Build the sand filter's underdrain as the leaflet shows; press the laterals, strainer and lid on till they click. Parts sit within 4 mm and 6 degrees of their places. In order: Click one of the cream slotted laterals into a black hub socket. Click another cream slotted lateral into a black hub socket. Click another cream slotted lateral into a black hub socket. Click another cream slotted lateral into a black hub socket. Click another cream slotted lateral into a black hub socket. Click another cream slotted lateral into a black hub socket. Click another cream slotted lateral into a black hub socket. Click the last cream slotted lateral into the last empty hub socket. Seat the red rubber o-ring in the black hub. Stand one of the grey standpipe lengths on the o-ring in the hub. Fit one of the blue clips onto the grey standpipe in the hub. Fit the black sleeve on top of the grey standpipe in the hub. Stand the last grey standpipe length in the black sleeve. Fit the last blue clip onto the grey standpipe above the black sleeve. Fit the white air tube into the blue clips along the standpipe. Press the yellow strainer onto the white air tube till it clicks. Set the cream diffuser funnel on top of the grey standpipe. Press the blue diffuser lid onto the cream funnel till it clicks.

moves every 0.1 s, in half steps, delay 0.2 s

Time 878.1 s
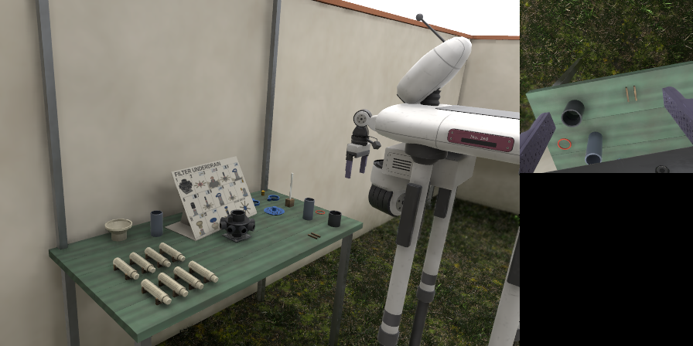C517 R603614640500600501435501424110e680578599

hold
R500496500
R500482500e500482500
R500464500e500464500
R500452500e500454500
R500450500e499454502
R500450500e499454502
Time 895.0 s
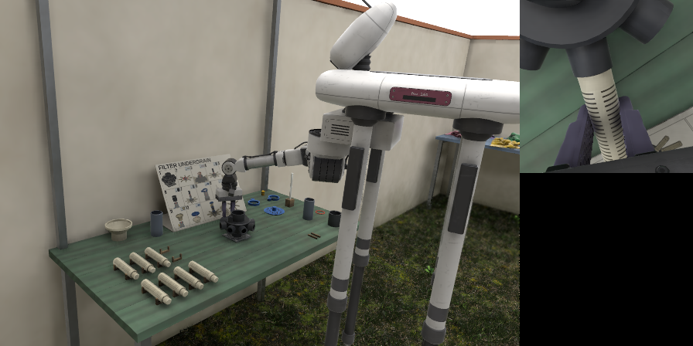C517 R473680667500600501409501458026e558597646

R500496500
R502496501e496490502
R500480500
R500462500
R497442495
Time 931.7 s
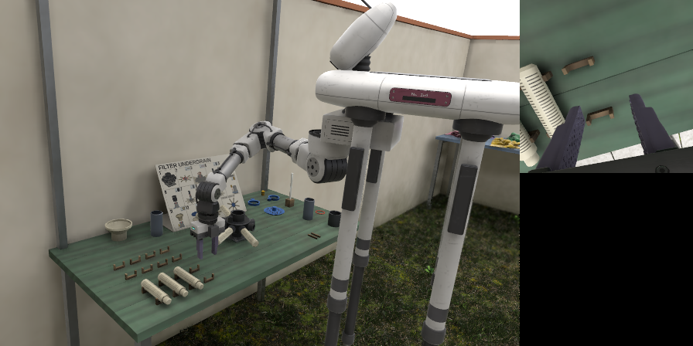C517 R459674554500600501573499569047e497579624

R474506460499494502500
R487504481
R497502495500498500500
R500500500
hold
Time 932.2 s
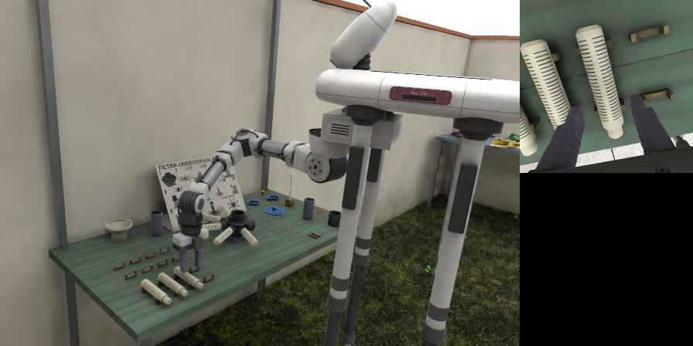C517 R451676542499600501568500573047e489583616

R500502500
R499514502
R499528502
R499542502
R500548503
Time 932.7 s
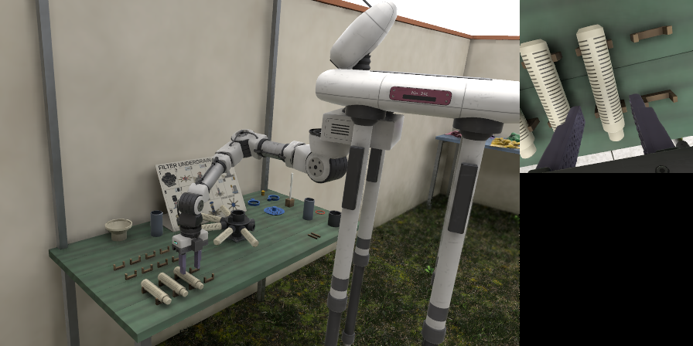C517 R451679542499600501568500574047e489585615

R500542500
R500532500500500500469
R500518500
R500508500
hold
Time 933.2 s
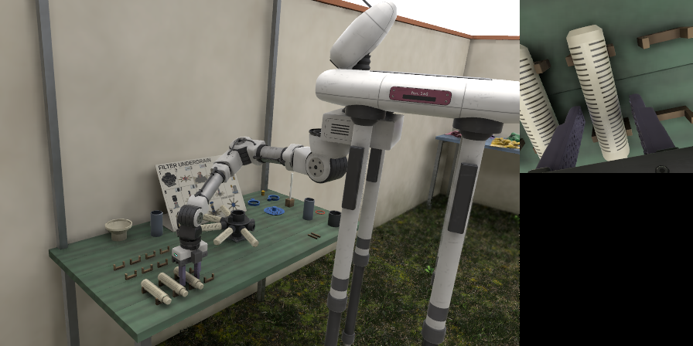C517 R451689542499600501568500574044e488591614

hold
hold
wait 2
R502482501e500480503
R503460503
R507440511500508500500
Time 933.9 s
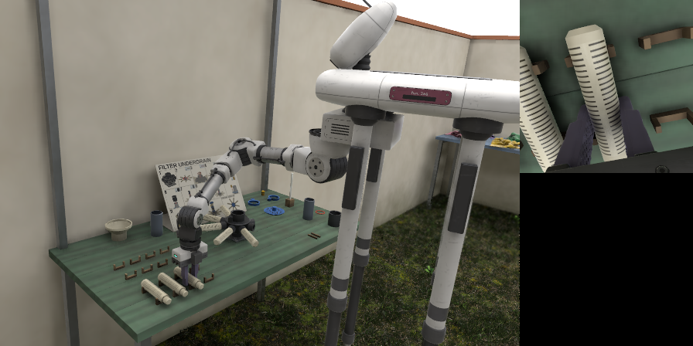C517 R451687542499600501568500574026e488590614

R514430524500520500500
R527438546500538500500
R540456565500556500500e560464556
R548474579500568500500e577472564
R555484587498574499500e588480563
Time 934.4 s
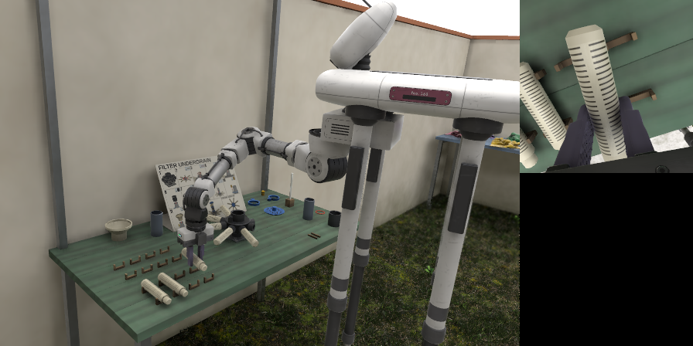C517 R457672551499600501585501553026e498580624

R557488591498578499500e598484561
R557490591501578498500e603484557
R555490590501578498500e605484549
R555490590501578498500e612486541
R555488590501578498500e614484532
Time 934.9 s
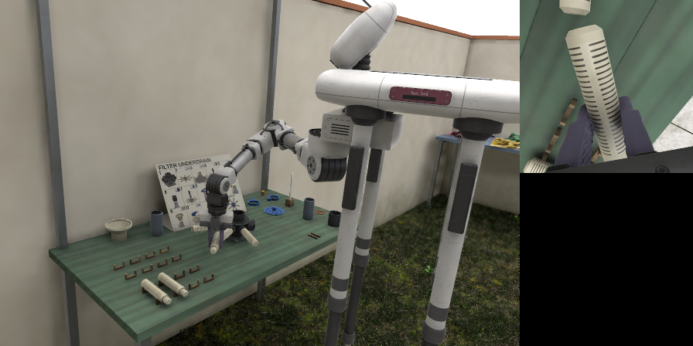C517 R472669575499600501599501484026e524575640

R558488590500578500500e619482523
R559488588500578500500e616480514
R562490585500576500500e620484506
R567488582498576499500e620482496
R575490578498578499500
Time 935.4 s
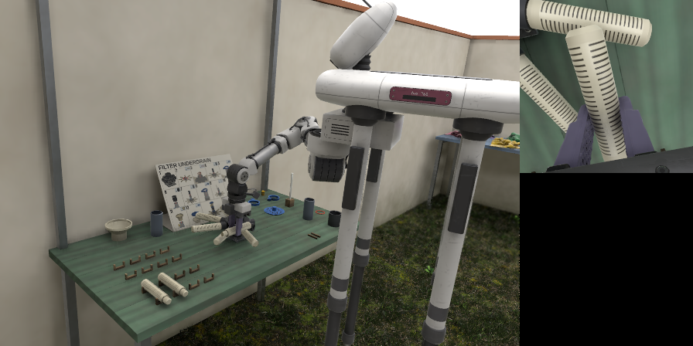C517 R490665602499600501558501418026e556571646

R582490574501578498500
R589490569501576498500
R589492562501572498500e617478460
R583500554500566500500e597482456
R562520544500554500500
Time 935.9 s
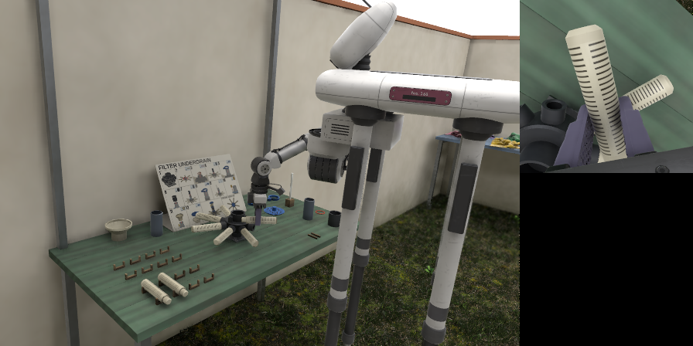C517 R510663619500600501497501400026e590566639

R540540536500540500500
R515558526501524498500
R497566516501510498500
R488556508500502500500
R489540504
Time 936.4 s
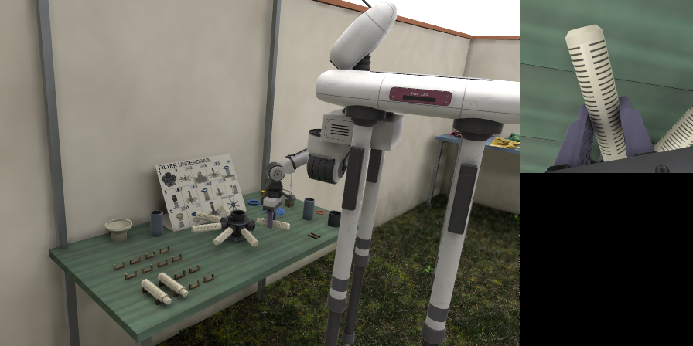C517 R520675627500600501465501406026e598573636

R494520501500500500500
R497506500
hold
hold
R497500500
R493498502
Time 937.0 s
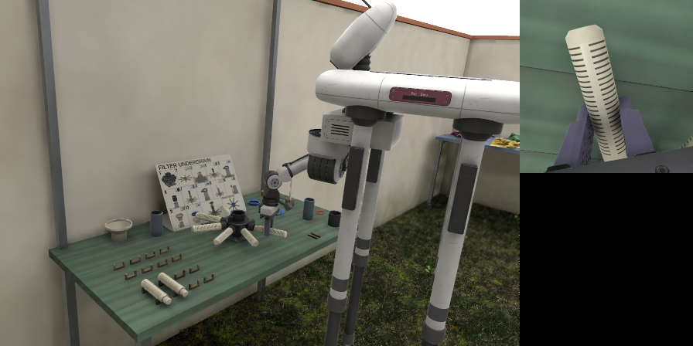C517 R518680628500600501465501406026e596577638

R486498504
R481500507
R477500509
R474500509
R473500511e473500511
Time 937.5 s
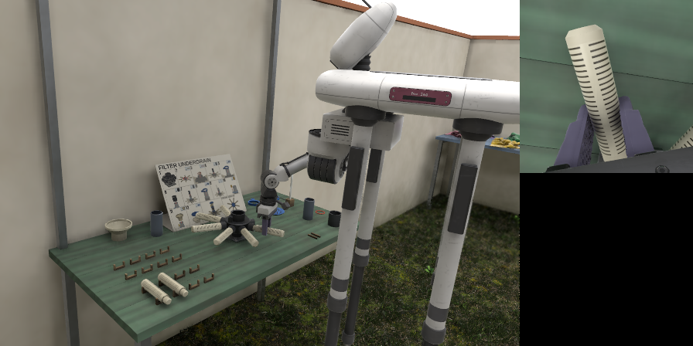C517 R514680629500600501465501406026e593578639

R467500511
R466500513
R471500513
R484500507
R495500503
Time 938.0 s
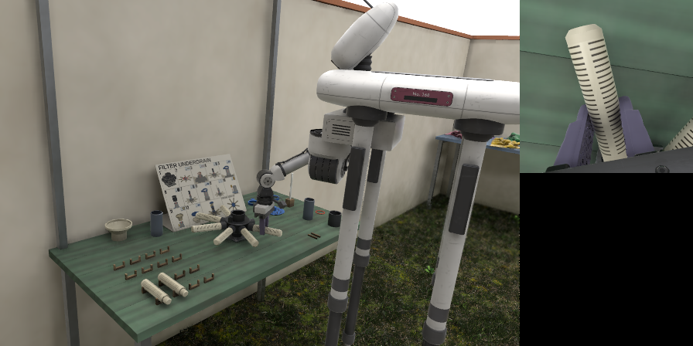C517 R513680630503600500465501406026e590578641

R496500502
R496500502
hold
hold
R496498502501500506516
hold
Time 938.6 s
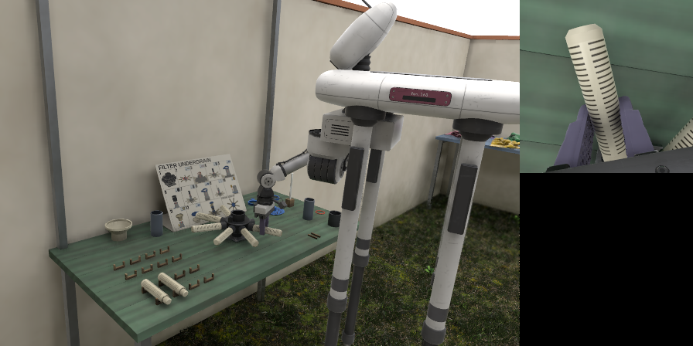C517 R513680630502600500465501406026e590578640

hold
hold
R496496502
R500494500
R501480498
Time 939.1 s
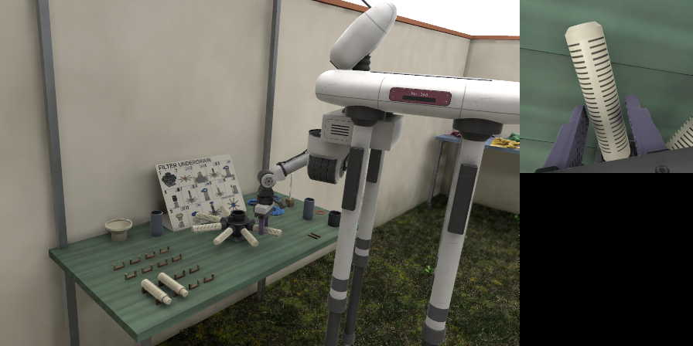C517 R513679630500600501465501406042e591578640

R500462497
R497442495
R490432487501502498500e498452496
R477446465501504498500e478466505
R459472443500506500505e455492517
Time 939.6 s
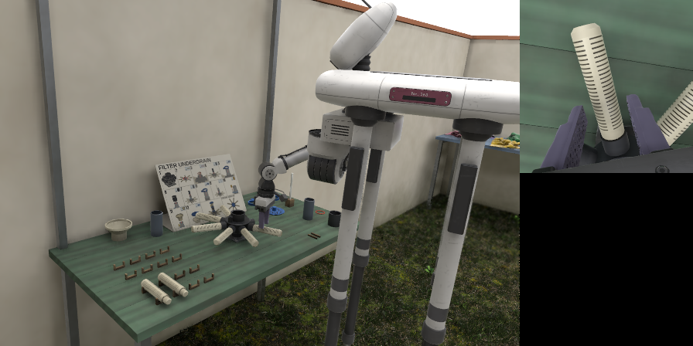C517 R512668628500600501465501406042e593571638

R442496420500510500500e426516529
R429508404500512500500e395530535
R424514398500512500500e375540531
R424514395497512500500e370544522
R424514395499512502500e366546511
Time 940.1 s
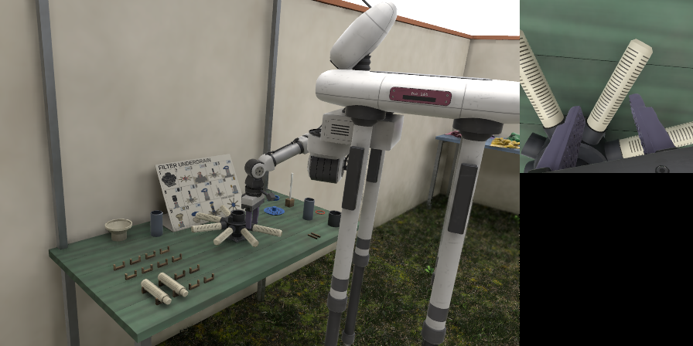C517 R494666604500600502456501410047e570574645

R424514395500512500500e358544499
R424514395500512500500
R425514396500512500500
R425514396499512502500e367540459
R424514395499512502500e372536448
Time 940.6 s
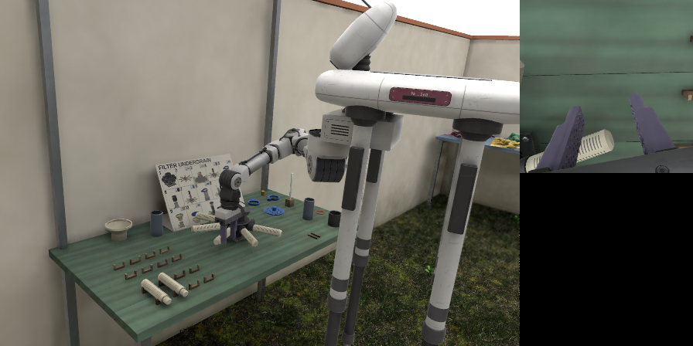C517 R475670578500600501447501415047e532587643

R424514395500512500500e376536436
R424514395500512500500e386534428
R425514396499512502500e398532423
R427512397499512502500e407526417
R432512407499510502500e420520418
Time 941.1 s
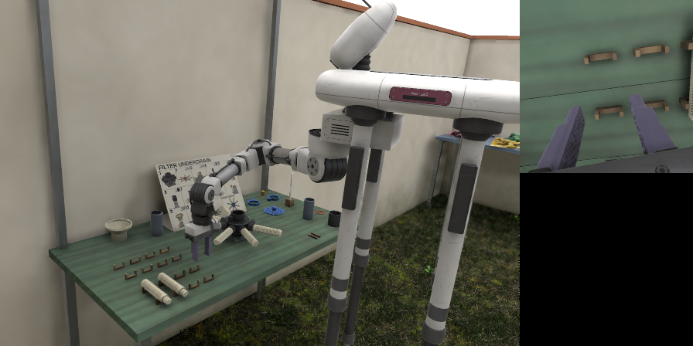C517 R453674547500600501436501423047e500596625

R442510420499508502500
R457508443499506502500
R473504464499504502500
R487502484
R495500496
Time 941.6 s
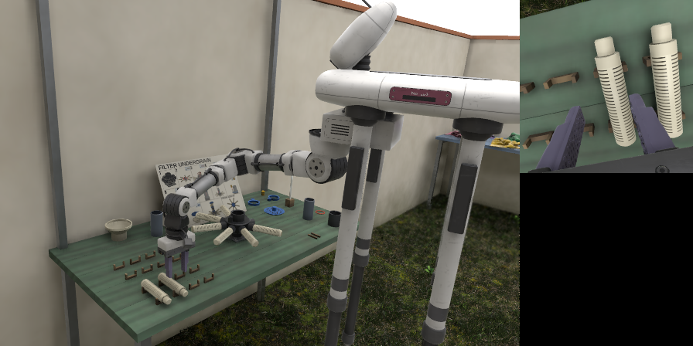C517 R441676531500600500432500427047e485601608

R497500500502500501500
hold
R500500500500500500500
R502502501
R503514500
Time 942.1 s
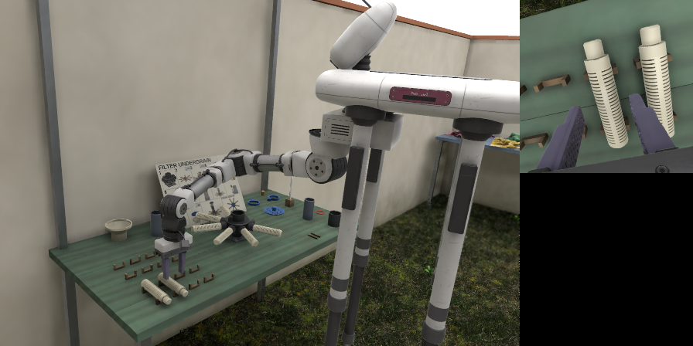C517 R440676530499600501432500427047e484601607

R501530498
R500542497e499514494
R500548500
R500542500
R500532500500500500469
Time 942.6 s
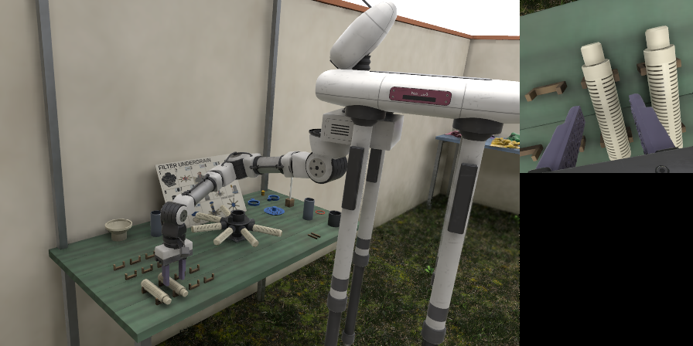C517 R441686530500600501432500427047e485604606

R500518500
R500508500
hold
hold
hold
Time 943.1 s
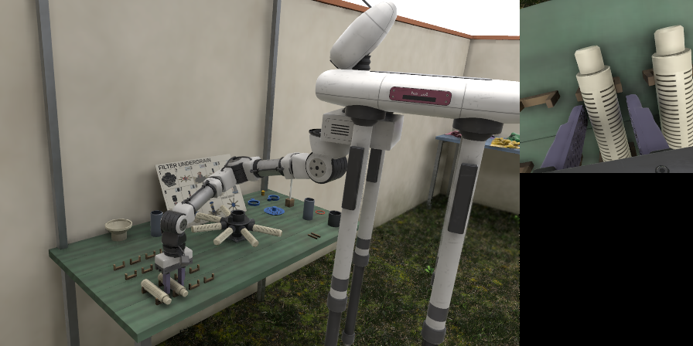C517 R441689530499600501432500427027e485607605

hold
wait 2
R500482500
R500458503
R507430511500504500500e505462522
R515412520500508500500e511452533
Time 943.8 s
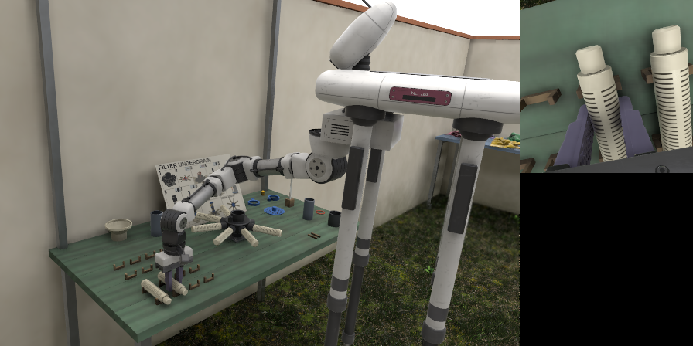C517 R441685530499600501432500427026e485605606

R530416546500520500500e530456551
R545432571501532498500e552466569
R558458593500540500500e577478585
R568482606498546499500e596488588
R571496611500550497500e609492585
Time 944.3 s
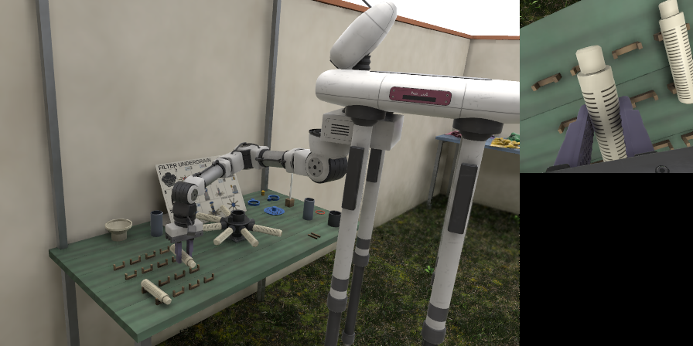C517 R452666548498600501415499447026e496595622

R571502611501552498500e618494577
R571504611501552498500e628500568
R570502613500550500500e637496557
R570502613500550500500e642492545
R571502611501550498500e644490534
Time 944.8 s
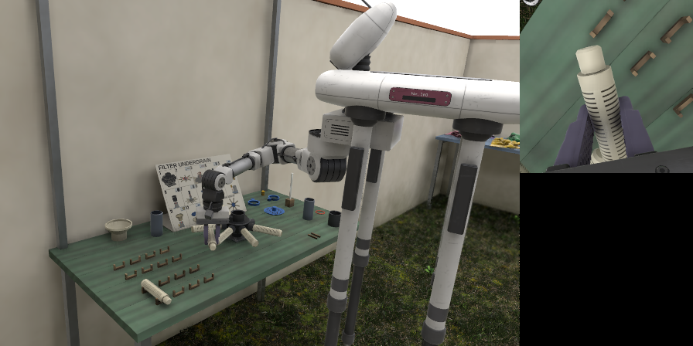C517 R471666578499600500400499492026e529594642

R571500611501550498500e642486520
R570500613501550498500e641482509
R571500611500550500500e636486493
R571500611500550500500e633488484
R570500613500550500500e620488475
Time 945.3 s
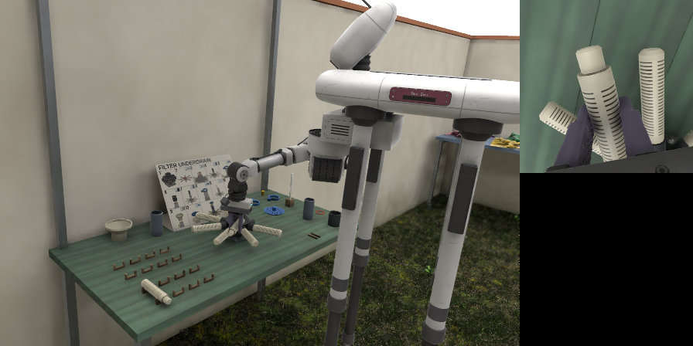C517 R488666605499600501406499534026e568591646

R570502613501550498500e608490470
R570502613500550500500e596490466
R570500610500550500500e584488465
R568500609500548500500e569492467
R563500602501544498500e551494473
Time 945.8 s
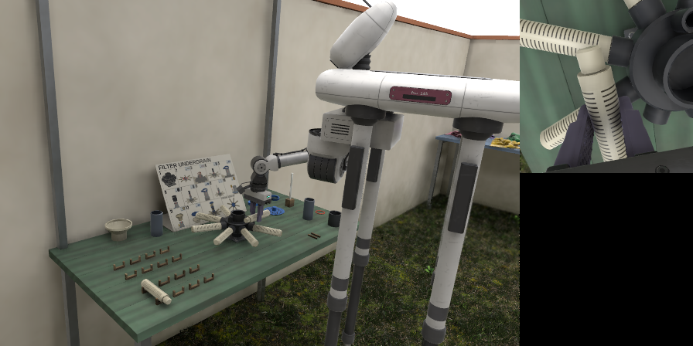C517 R508666636499600501432499573026e596588638

R550510584501538498500
R534522562500530500500
R513540534500518500500
R495556512501508498500
R487554500
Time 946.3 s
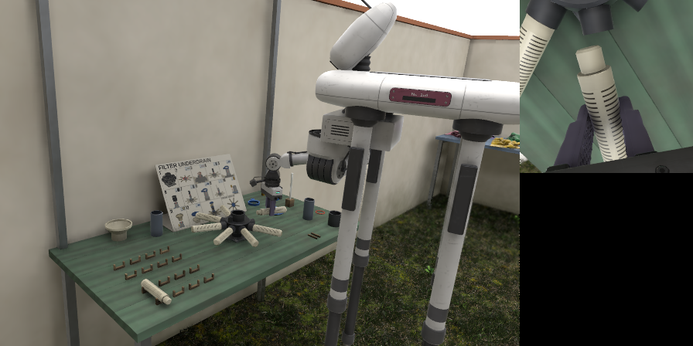C517 R520671655500600500457500591026e605591633

R488540495e484516507
R493520496
hold
hold
R500500500
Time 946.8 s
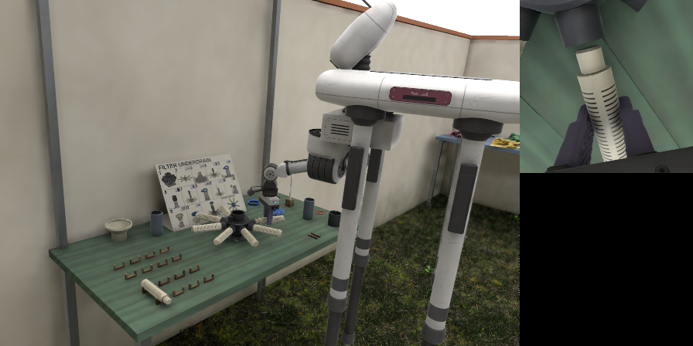C517 R517680655501600501458499591026e601595635

hold
R497500497
R493500496
R487500494
R482500493
R478500489
R473500488
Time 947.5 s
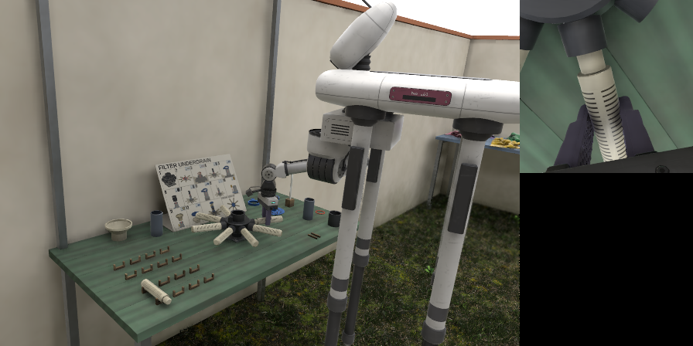C517 R515680654501600501458499591026e600596635

R473500488
R470500486
R469500487499500504500
R474500491
R485500496
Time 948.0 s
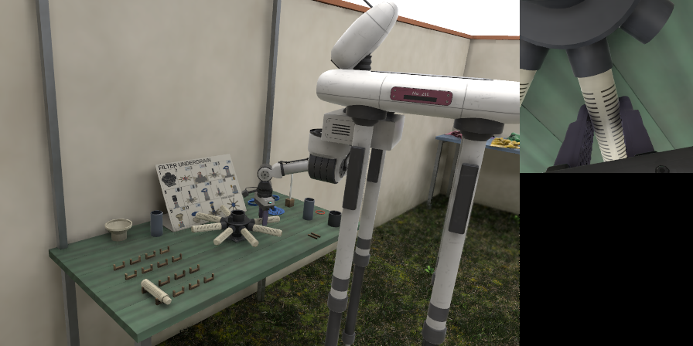C517 R512680652503600501458500591026e596597637

R497500500
R499498502
hold
R496498499
hold
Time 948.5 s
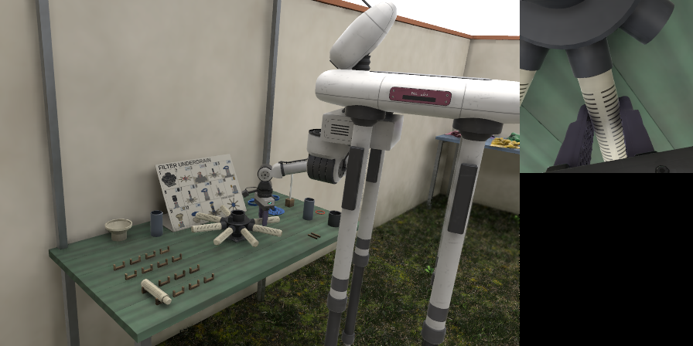C517 R512680652502600501458500591026e597597636

R496498499499500504516
hold
hold
R497496500
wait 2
R500496500
R500480500e502484501
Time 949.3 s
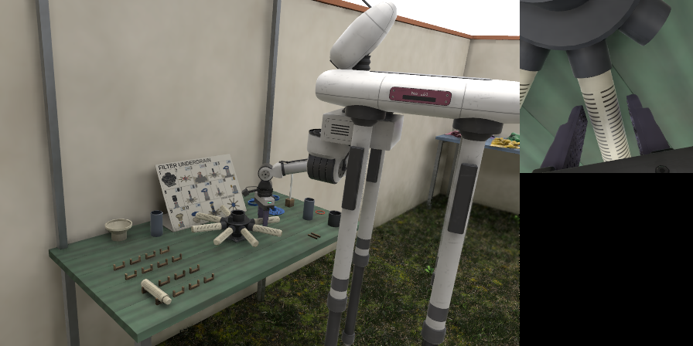C517 R512679652500600501458499591042e598597636

R501462498e507472501
R498434496e507464501
R495412491500496500500e504456501
R485410472500488500500e493452505
R472424453500480500500e484460510
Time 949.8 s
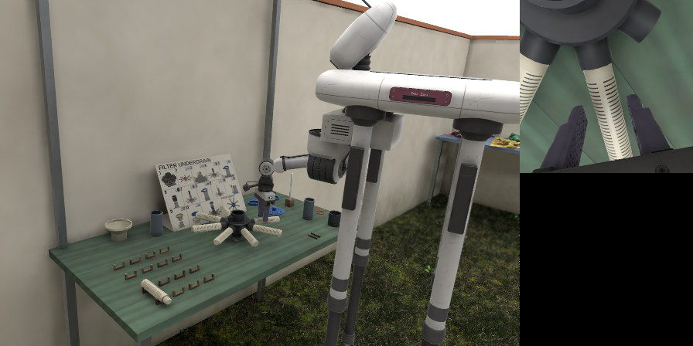C517 R512669652500600501458499591042e599589636

R455454426500468500500e465480520
R443484406498460499505e447494526
R437504395500456500500e426504529
R435516394500454500500
R434520392500454500500e402518527
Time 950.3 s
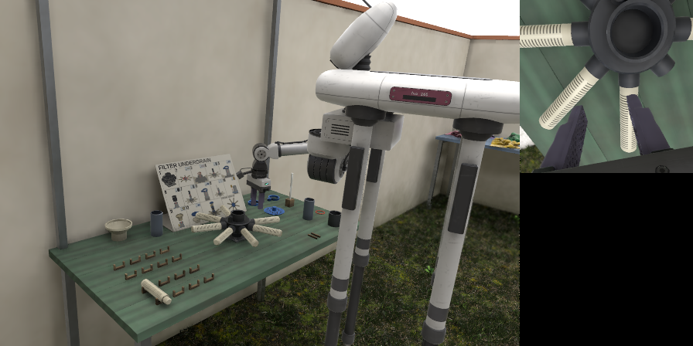C517 R501655634500600501436499577042e588584641

R435520391500454500500e390516523
R433520390500454500500e379516517
R435520391500454500500e376520508
R434520392499454502500e372520497
R434520392499454502500e370520488
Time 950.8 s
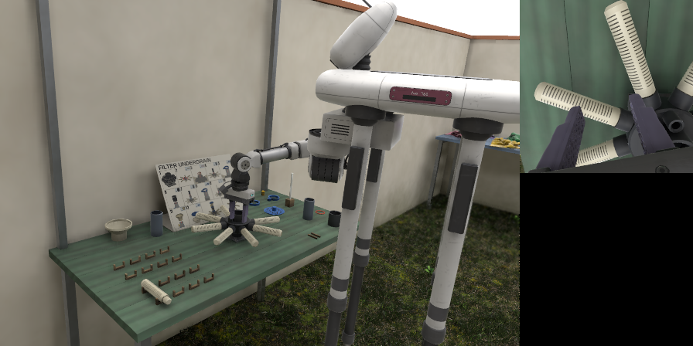C517 R482660605500600502410499543047e558588647

R435520391500454500500e366520477
R435520391500454500500e366520464
R435520391500454500500e371522452
R434520392499454502500e378520443
R434520392499454502500e383516434
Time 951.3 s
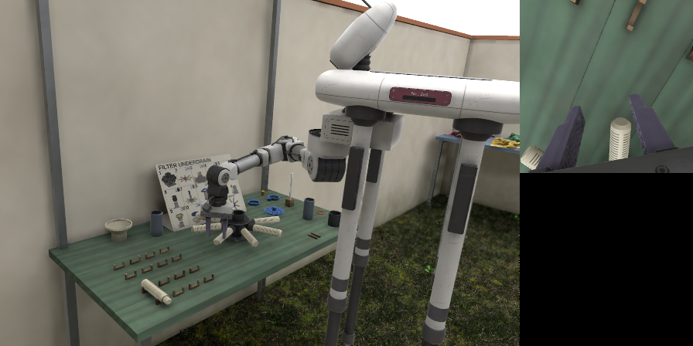C517 R465666575499600501400499501047e522594639

R435520391499454502500e391514427
R435518391500454500500e396514416
R434518392500454500500e405512411
R434518392499456502500e415510405
R435518396499458502500e426512404
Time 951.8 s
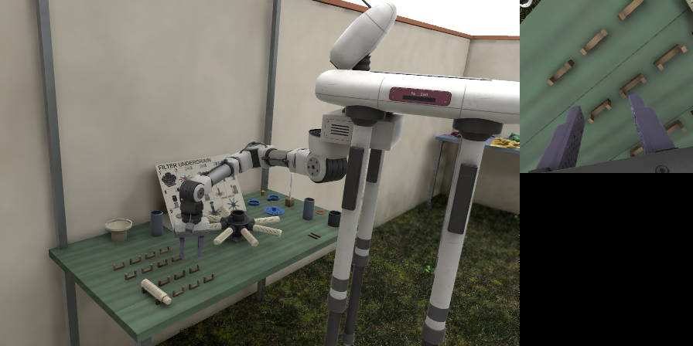C517 R447671546500600501409500459047e492598618

R445516410499462502500e443508416
R455512426499468502500e457506427
R467508449499478502500e473504449
R479506469500486500500
R490502487
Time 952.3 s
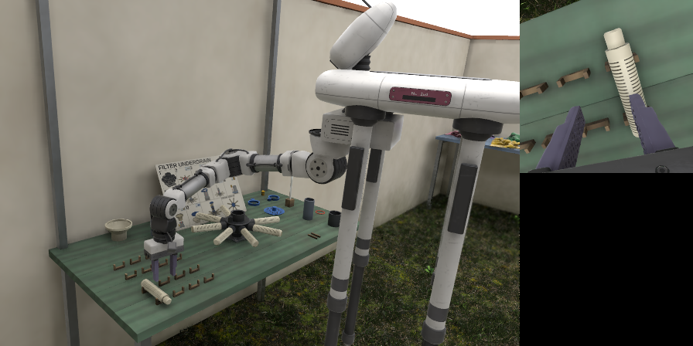C517 R432676522499600501429500430047e478600596

R497500495499498502500
R499500502
hold
hold
hold
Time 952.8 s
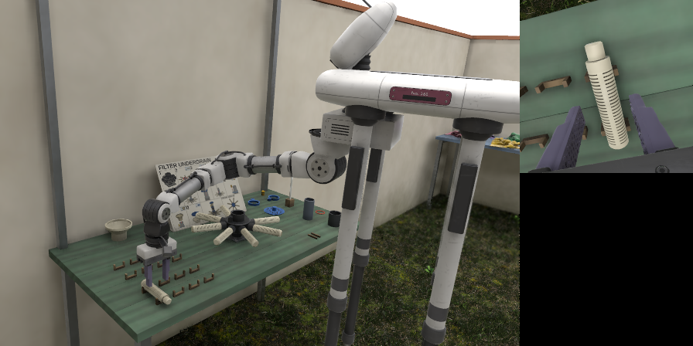C517 R430676519499600501432500427047e477600595

R500516500
R500532500
R500544500
R500546500
R500542500e499516492
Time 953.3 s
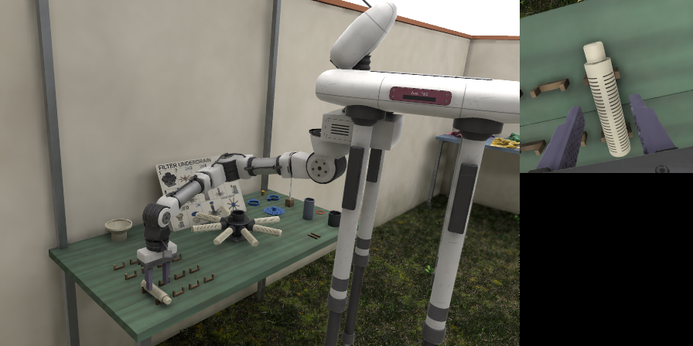C517 R430682519499600501432500427047e477603594

R498532499500500500469
R500520500
hold
R500502500
hold
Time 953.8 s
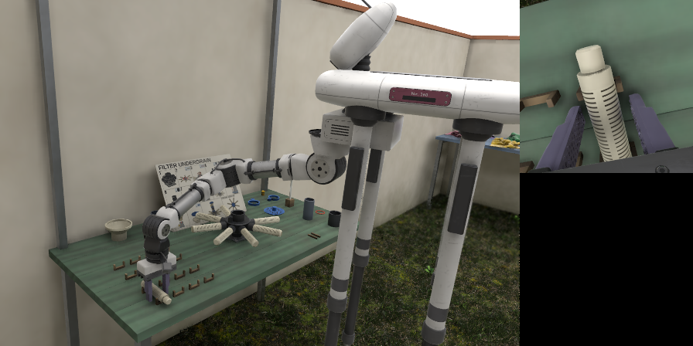C517 R430689519499600501432500427034e477607592

hold
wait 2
R500480500
R502458501
R507434516500502500500e502464523
R515424536500508500500e513456544
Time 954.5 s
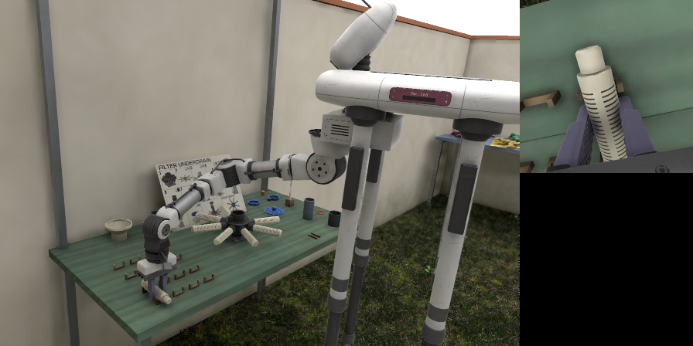C517 R430687519499600501432500427026e477605593

R527434567500514500500e530460570
R541454594501520498500
R549470613501524498500
R552478622498526499500e581486599
R552482624498528499500e593478598
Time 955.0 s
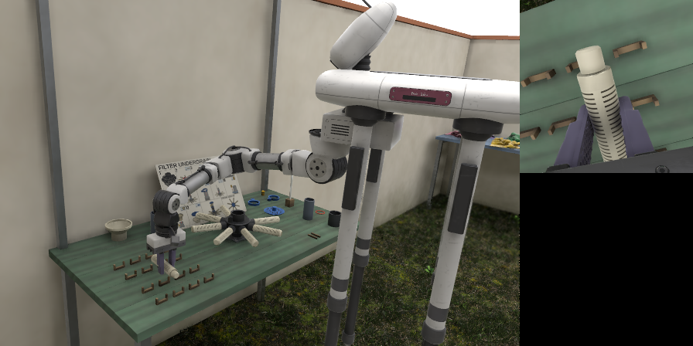C517 R439670538499600501422500437026e488596613

R552482624501528498500e597482586
R554484623501526498500e605482580
R552482624501526498500e610480571
R552482624501526498500e613482561
R552480622500526500500e617478551
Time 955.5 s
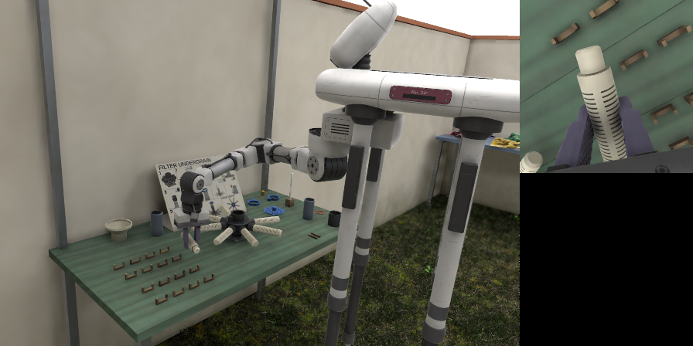C517 R452666568499600501410499456026e515591636

R552482622500526500500e616480539
R551482623501526498500e615480531
R552482624501528498500e613480521
R554482623500528500500e609478513
R554482623500526500500e604482506
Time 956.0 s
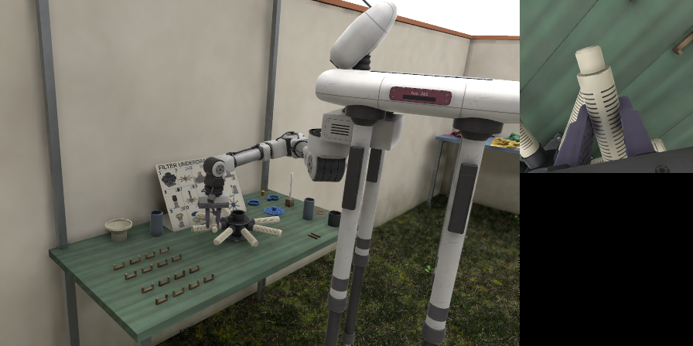C517 R467660605500600501402500482026e547586646

R552482622501526498500e592486499
R551480623501526498500
R551482623500526500500
R551482623500526500500e566484490
R552482622500526500500e550482490
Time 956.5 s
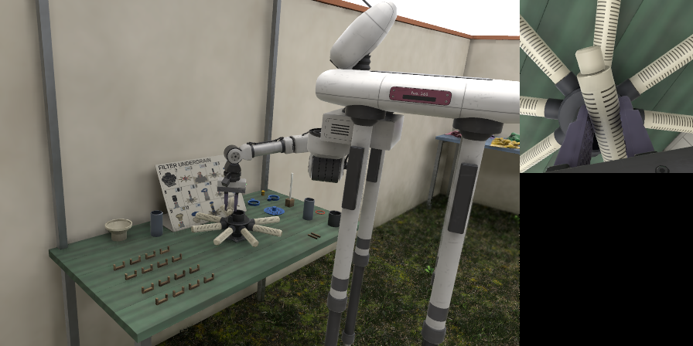C517 R482655638500600501400500507026e571583646

R552486619501526498500e539488491
R549498613501526498500e533500491
R541524597502522501500e519516495
R532548577502518501500e510526501
R520570545501512498500
